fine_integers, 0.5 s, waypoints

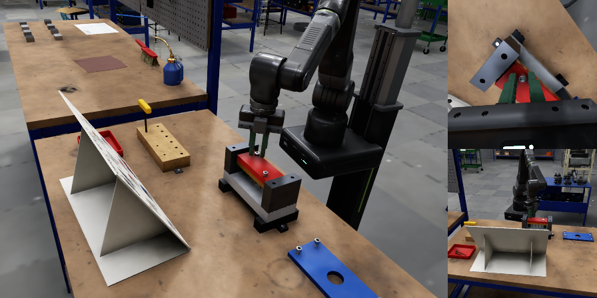R 464 221 137, 0 0 -100, -84 55 0, 19. Base. Camera 881 934 624, -35 -79 -51, -93 37 6
46376,22129,13700,-14966,27620,2,1870,0,0,0

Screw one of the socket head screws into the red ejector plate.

46334,22086,13732,-27925,14369,-10,1870,-10,21,1
